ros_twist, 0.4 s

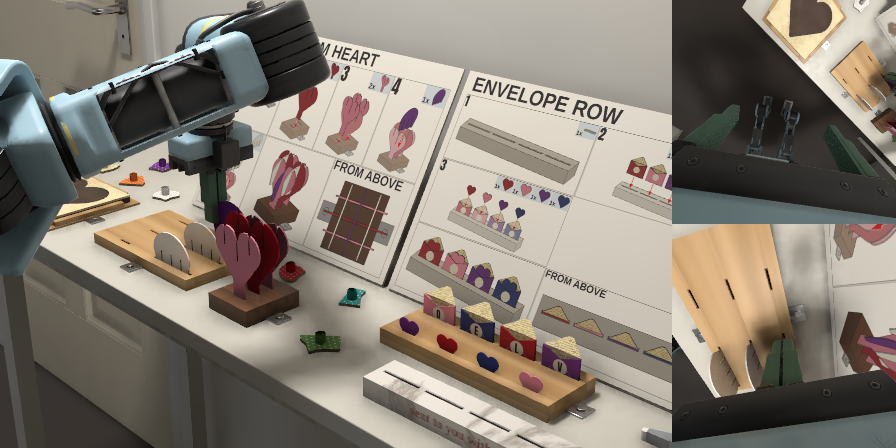R 526 -304 854, 0 0 -100, 87 -49 0, 1. L 431 25 1129, 0 0 -100, 0 -100 0, 110. Base. Camera -748 -886 1400, 88 28 -38, 30 -95 -1

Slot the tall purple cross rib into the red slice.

right_twist: {linear: {x: 0.000, y: 0.000, z: 0.135}, angular: {x: 0.00, y: 0.01, z: -0.25}}
right_gripper: {position: 0.000}
left_twist: {linear: {x: 0.000, y: 0.000, z: 0.000}, angular: {x: 0.00, y: 0.00, z: 0.00}}
left_gripper: {position: 0.110}
cmd_vel: {linear: {x: 0.000, y: 0.000}, angular: {z: 0.000}}
